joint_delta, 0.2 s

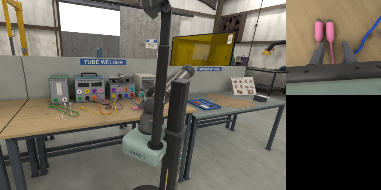R joints 119 55 67 122 -27 34 -69, 321 -330 18, 50 27 -82, 47 -88 0, 40. Torso joints 519. Base. Camera -348 832 530, 46 -84 -28, -87 -49 5

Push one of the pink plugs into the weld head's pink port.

R490497498503501491508500 B500500500
